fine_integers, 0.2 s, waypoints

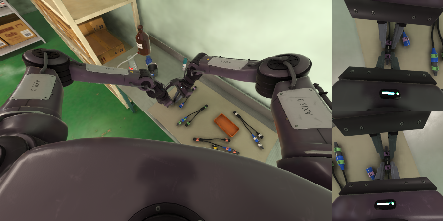R 515 6 19, -28 38 -88, 80 60 0, 16. L 493 35 19, 28 -37 -88, -80 -60 0, 15. Base. Camera 120 10 629, 45 7 -89, 15 -99 0
51520,634,1873,-11958,-24052,-3031,1608,49315,3543,1869,25551,-12754,6333,1477,0,0,0

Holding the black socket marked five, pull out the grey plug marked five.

52137,-175,1770,-12167,-24194,-2935,8,48569,4556,1702,25642,-12821,6135,0,-13,6,0
